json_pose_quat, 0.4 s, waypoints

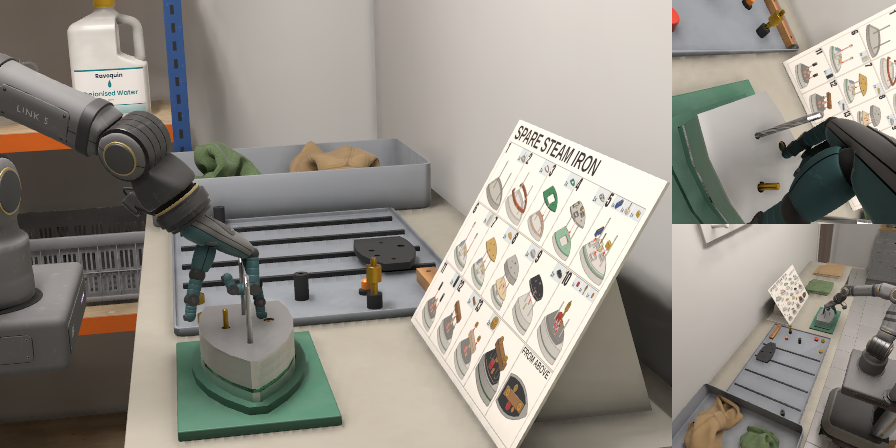R 387 -312 87, -5 -21 -98, 98 20 -9, 50, tips 13 -6 104, 13 78 107, 6 37 63. Base. Camera 355 -1471 467, 13 96 -24, 99 -15 -4
{"arm": {"position": [0.387, -0.312, 0.087], "rotation": [0.047, 0.626, 0.772, -0.099], "gripper": 0.050, "thumb": [0.013, -0.006, 0.104], "index": [0.013, 0.078, 0.107], "middle": [0.006, 0.037, 0.063]}, "base": [0.000, 0.000, 0.000]}

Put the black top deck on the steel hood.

{"arm": {"position": [0.386, -0.313, 0.089], "rotation": [0.047, 0.628, 0.770, -0.100], "gripper": 0.054, "thumb": [0.013, -0.007, 0.104], "index": [0.013, 0.085, 0.105]}}
